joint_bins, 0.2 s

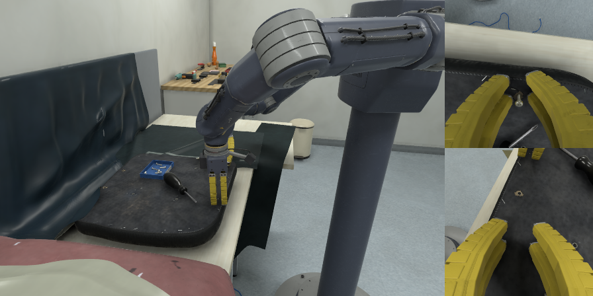R joints 36 30 -53 101 -121 71 -65, 522 3 95, 1 77 -64, 100 1 2, 31. L joints 93 33 -127 104 -112 65 -128, 530 207 82, -5 0 -100, 1 100 0, 20. Camera 548 957 563, -3 -92 -39, -100 3 1

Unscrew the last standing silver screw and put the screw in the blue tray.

128 128 128 128 128 128 128 69 129 128 126 129 128 126 111 1
